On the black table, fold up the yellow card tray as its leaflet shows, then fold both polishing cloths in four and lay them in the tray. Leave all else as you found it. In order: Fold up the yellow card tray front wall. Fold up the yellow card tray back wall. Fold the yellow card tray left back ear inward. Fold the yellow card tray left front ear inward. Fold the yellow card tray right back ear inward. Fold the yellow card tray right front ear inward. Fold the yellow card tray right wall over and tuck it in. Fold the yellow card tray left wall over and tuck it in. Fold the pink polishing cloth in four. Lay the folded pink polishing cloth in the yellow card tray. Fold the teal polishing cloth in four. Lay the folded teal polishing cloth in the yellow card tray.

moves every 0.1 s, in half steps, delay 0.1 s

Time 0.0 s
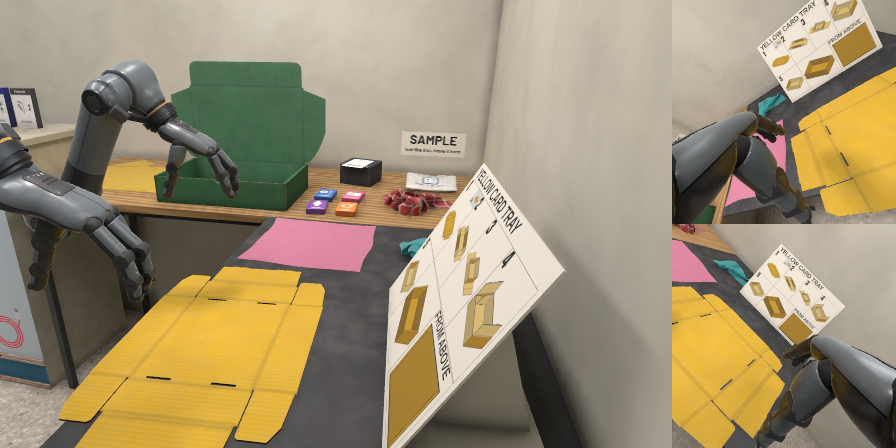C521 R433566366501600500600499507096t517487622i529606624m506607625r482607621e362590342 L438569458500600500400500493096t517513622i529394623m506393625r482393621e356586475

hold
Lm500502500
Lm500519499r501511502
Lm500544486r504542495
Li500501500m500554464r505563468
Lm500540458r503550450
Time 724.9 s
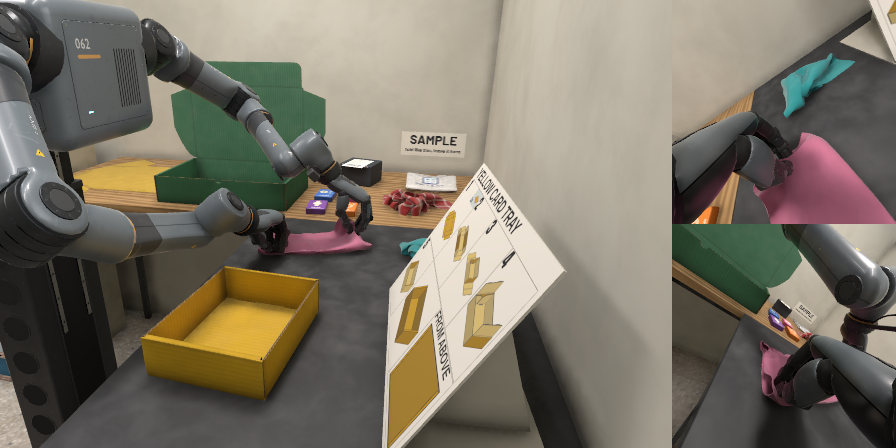C521 R464611495518593533544462582000t517544622i524553625m506549624r487548621e412554380 L512607510498600500400498493000t518459621i524443624m506441624r487446621e434539580

L494488500
L496488500
L496490500
L496490500
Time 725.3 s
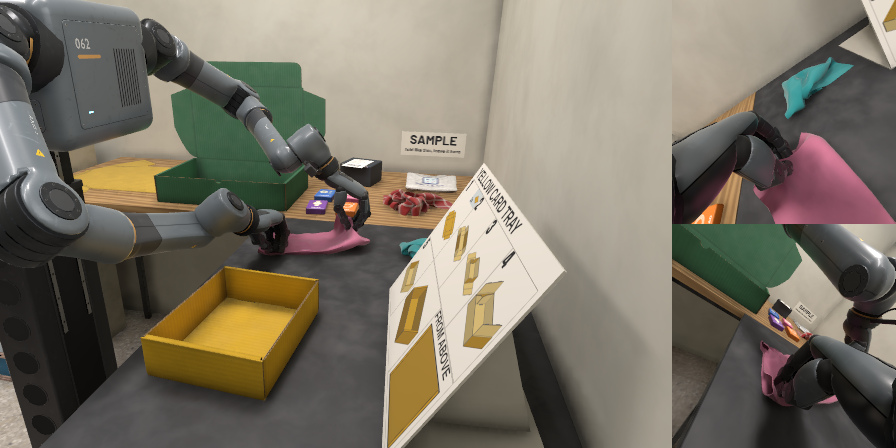C521 R464611495518593533544462582000t517544622i524553625m506549624r487548621e412554380 L511604510498600500400498493000t518459621i524443624m506441624r487446621e434538581

hold
hold
hold
hold
L494488498499500497500
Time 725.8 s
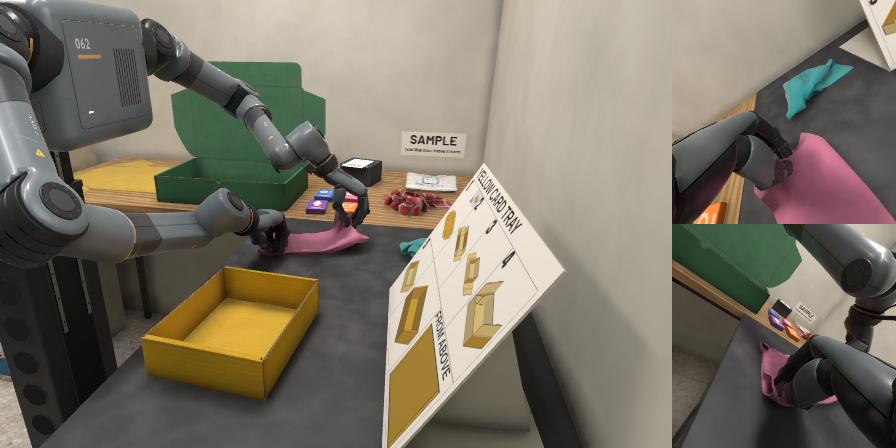C521 R464611495518593533544462582000t517544622i524553625m506549624r487548621e412554380 L510603510498600500400498493000t518459621i524443624m506441624r487446621e434538581

L488476498
L483472500
L480474501
L479474499501500498500
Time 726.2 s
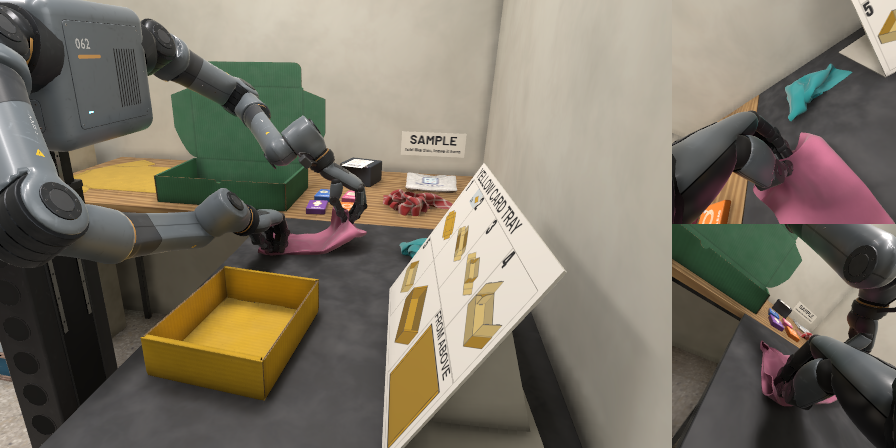C521 R464611495518593533544462582000t517544622i524553625m506549624r487548621e412554380 L508599510499600500400499493000t518459621i524443624m506441624r487446621e432536583

L479476499
L477478498
L473480498
L471482498
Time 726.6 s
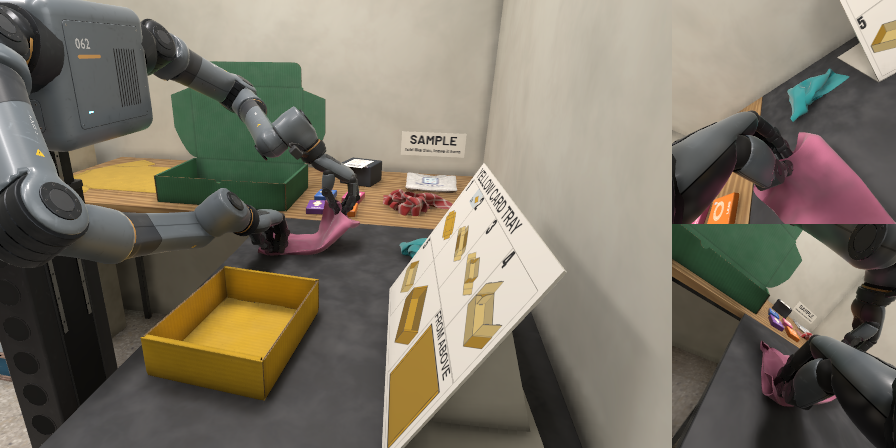C521 R464611495518593533544462582000t517544622i524553625m506549624r487548621e412554380 L503593509500600500400500493000t518459621i524443624m506441624r487446621e430534586

L471484498e493486512
L469486497
L468488499
L467494498
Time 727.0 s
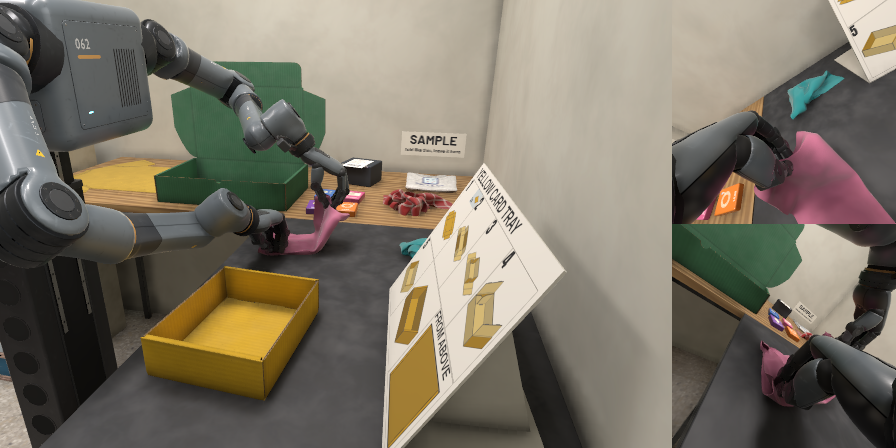C521 R464611495518593533544462582000t517544622i524553625m506549624r487548621e412555380 L496590509500600500400500493000t518459621i524443624m506441624r487446621e428532588

L468500499
L469504497
L467506496
L467508496
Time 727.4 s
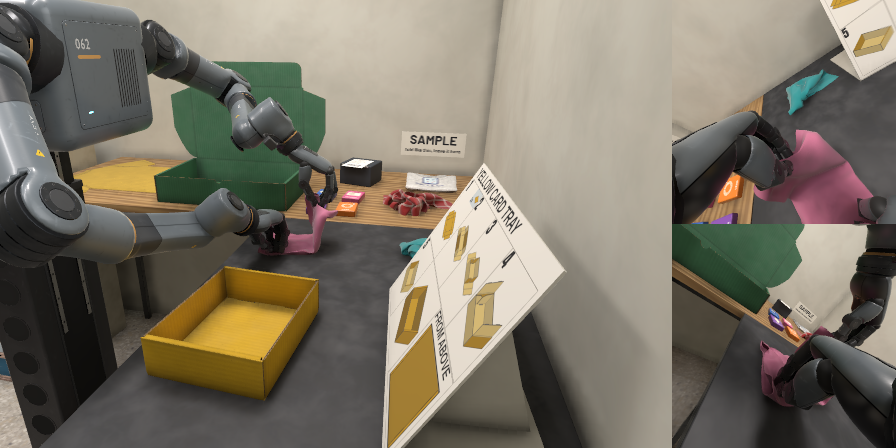C521 R464611495518593533544462582000t517544622i524553625m506549624r487548621e412555380 L489590508500600500400500493000t518459621i524443624m506441624r487446621e425532589

R499498497 L469508497
R498480489500502500500 L472508496
R496460477497504501500e507468471 L474510496
R494454464495506502500e508458462 L474512496
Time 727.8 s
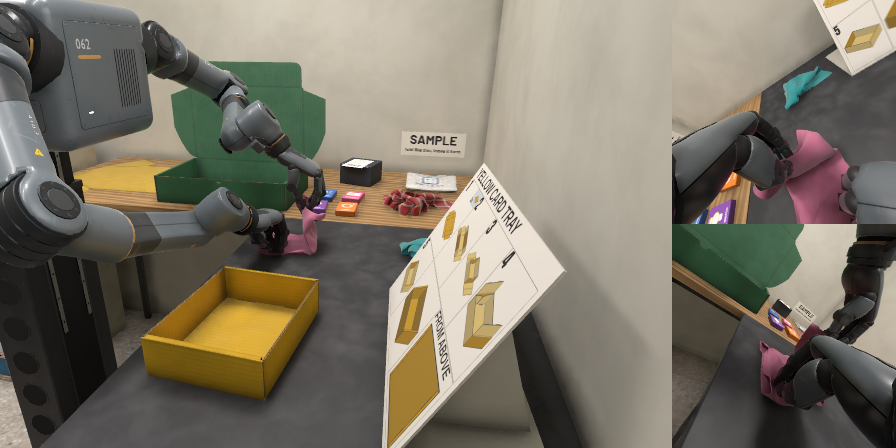C521 R464608493518593533545463581000t517544622i524553625m506549624r487548621e412552377 L483592508500600500400500493000t518459621i524443624m506441624r487446621e423533590

R493458455492510504500e502456460 L475512497
R492464448491514507500 L479514499
R495464445491514507500m500497498r500503500 L481516499
R501468447488514508500 L481518499
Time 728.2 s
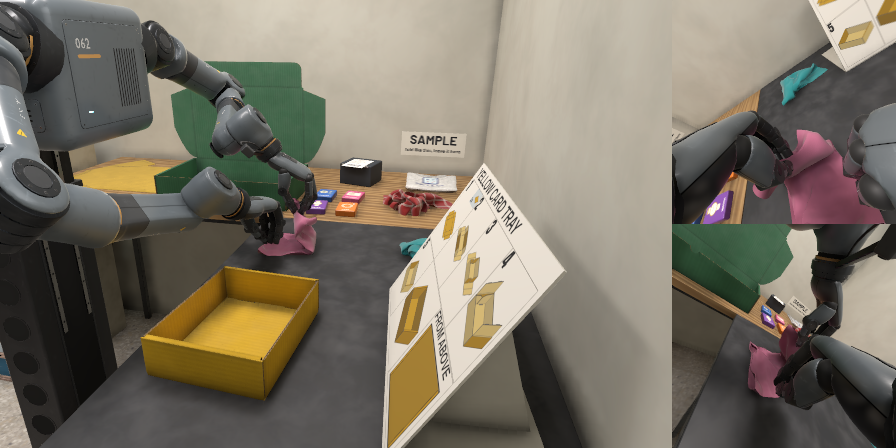C521 R462600483517595526553469579000t517544622i524553625m506549624r487548621e411542368 L478595507500600500400500493000t518459621i524443624m506441624r487446621e421535590

R504470448486516510500r500503500 L484516498
R508472452485518511500t501507498i499494498m500499499 L485516499
R509474454487518512500t500499500i500499499m500501500 L487516500
R512476456487516512500t500499500m500501500
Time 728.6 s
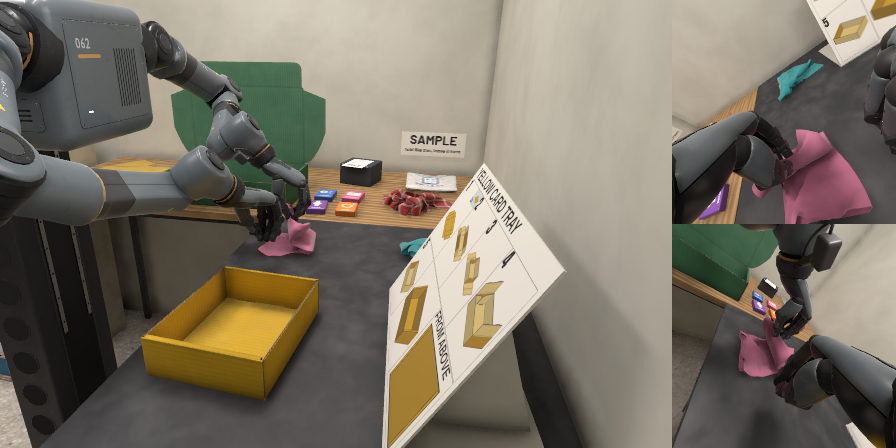C521 R463594472512598515564481575000t517544622i524553625m506550624r487551621e412533363 L474598507500600500400500493000t518459621i524443624m506441624r487446621e419536590

R514478458487516512500
R515480461487514512500 L500500500
R513482464489514511500i500498500
R514486469490512509500e511464493
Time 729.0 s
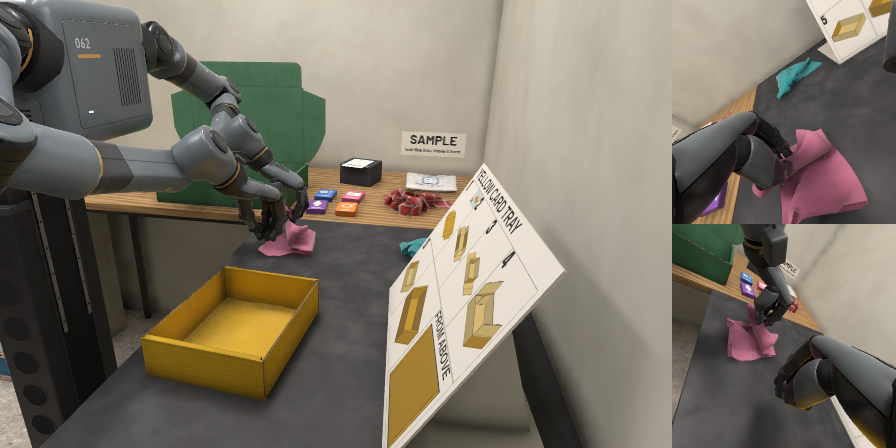C521 R465589463504600505573493568000t517543622i524554625m506550624r487551621e414524360 L474599507500600500400500493000t518459621i524443624m506441624r487446621e419537590

R512488473491510507500
R509492482
hold
hold
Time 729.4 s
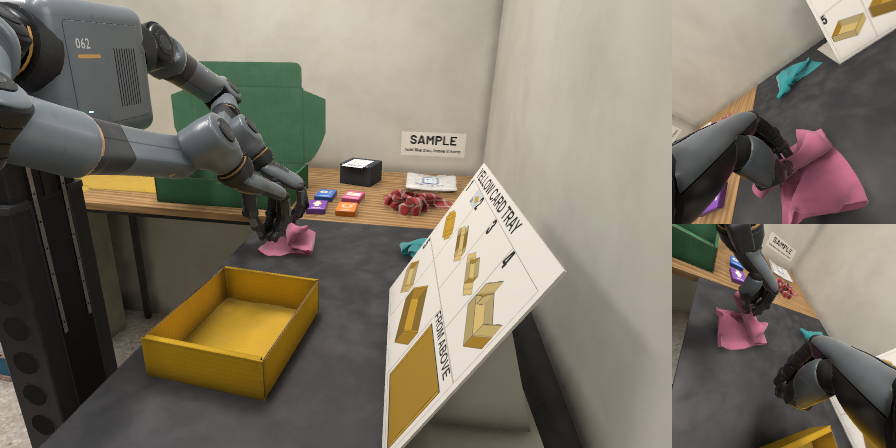C521 R467587458500600500577500564000t517542622i524554625m506550624r487551621e415520360 L474599507500600500400500493000t518459621i524443624m506441624r487446621e419537590

hold
L498500499500502489500
L496500499501502481500e490504503
L496502499502502477500
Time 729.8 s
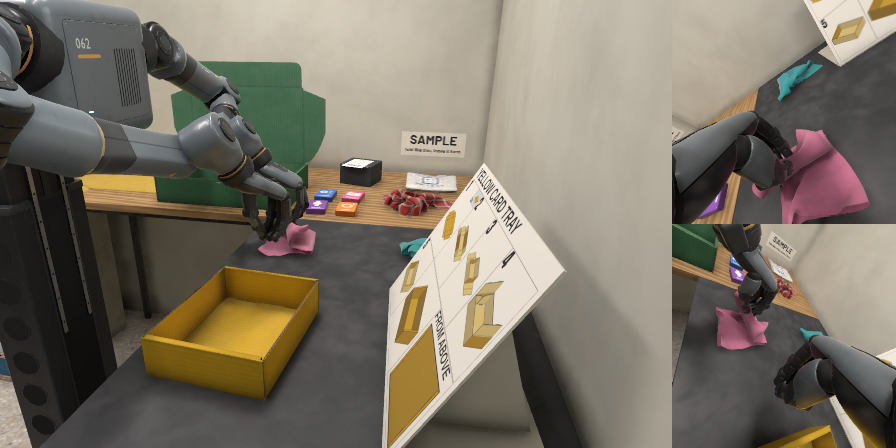C521 R467587458500600500577500564000t517542622i524554625m506550624r487551621e415520360 L474599507507600500400507494000t518459621i524443624m506441624r487446621e417537591

L496502499501502475500
R500500500 L496504499501502475500
L496506499501504475500
L494506498501504475500
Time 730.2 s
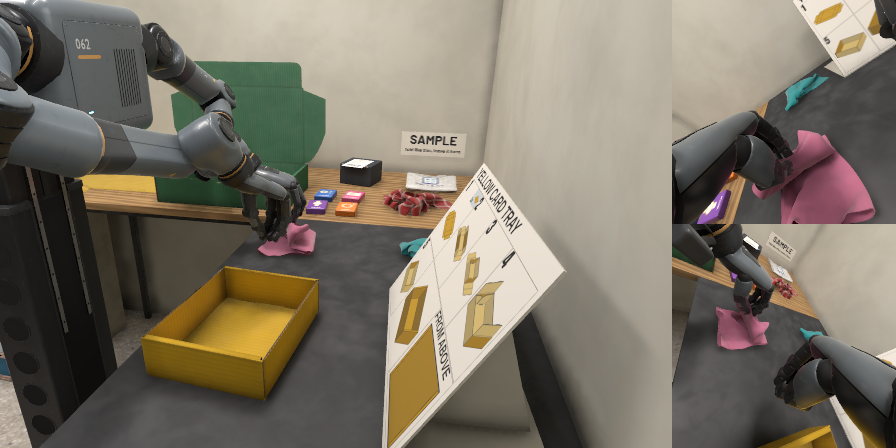C521 R467587458500600500577500564000t517542622i524554625m506550624r487551621e415520360 L474599506525597501403525496000t518458621i524443624m506441624r487446621e414540591

L494504500501502475500
L494504500501502475500
L496506500500502477500
L496506500500504477500e495506496
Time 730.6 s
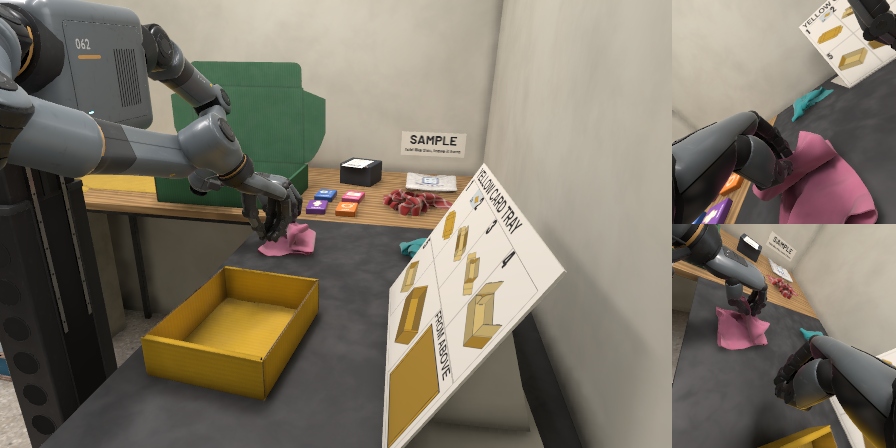C521 R467587458500600500577500564000t517542622i524554625m506550624r487551621e415520360 L473600506542591501410542498000t517458621i524443624m506441624r487446621e410542590

L496506500501504475500
L496506500501502475500
L494508500500502477500
L494508500500502478500
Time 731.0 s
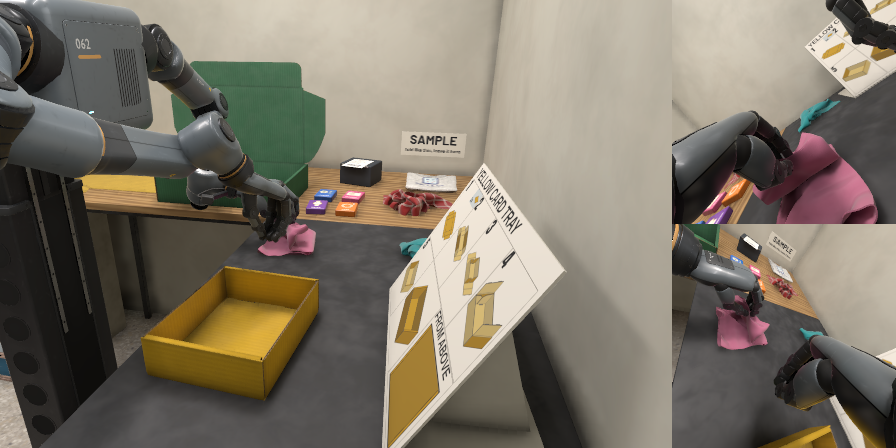C521 R467587458500600500577500564000t517542622i524554625m506550624r487551621e415520360 L473601506557582500418557500000t517458621i524443624m506441624r487446621e409544589

L494508500500502478500
L496506500500502478500
L496506500499502480500
L496508500498500482500
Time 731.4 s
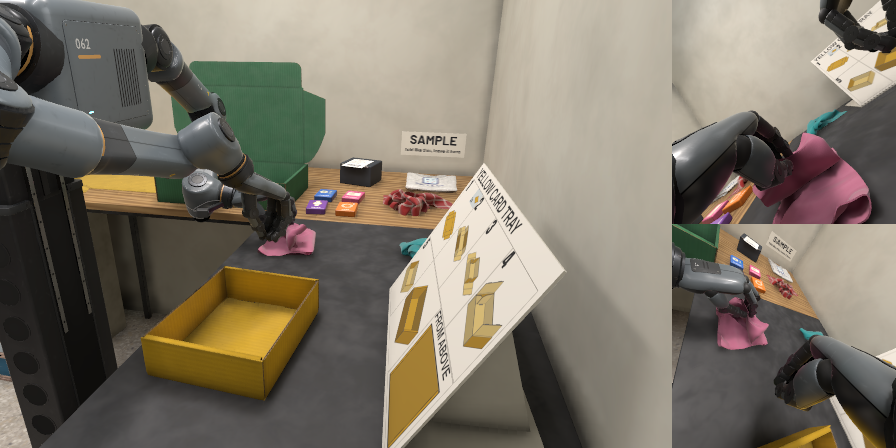C521 R467587458500600500577500564000t517542622i524554625m506550624r487551621e415520360 L472602506570571499429570501000t517458621i524443624m506441624r487446621e408548587

L496508500500500483500
L496506500502502484500
L496506500500502487500
L497504501499500491500
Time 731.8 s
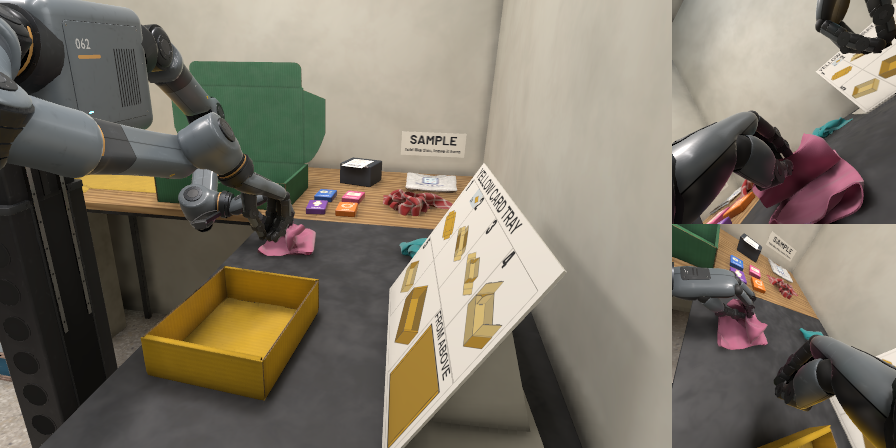C521 R467587458500600500577500564000t517542622i524554625m506550624r487551621e415520360 L471603506578563498438578502000t517458621i524443624m506441624r487446621e407550585

hold
L500498500500500500500
hold
hold
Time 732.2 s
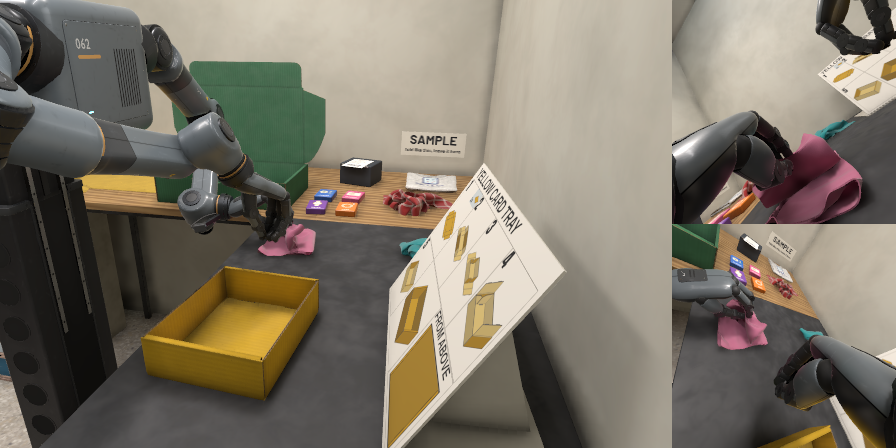C521 R467587458500600500577500564000t517542622i524554625m506550624r487551621e415520360 L471603506579561498439579501000t517458621i524443624m506441624r487446621e407551585

hold
Lt501495498i500505498m500502499r500498500
Lt500504501i500498500m500497500r499493500
Lt499513502i501492501m500493501r499490500
Lt499515502i501490501m500492501r499490500
Lr499493500
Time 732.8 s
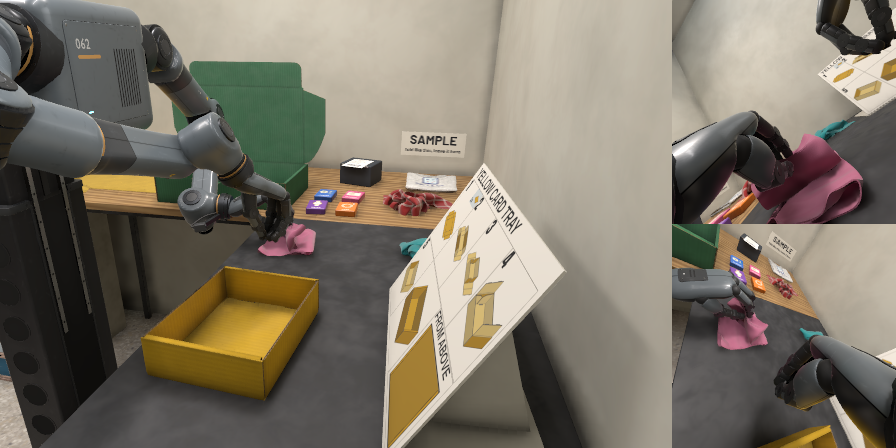C521 R467587458500600500577500564000t517542622i524554625m506550624r487551621e415520360 L471603506579561498439579501013t517466622i525438624m506436624r486438621e407551585

hold
hold
Ri500497499
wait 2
Ri500498499 L496502500501500503500
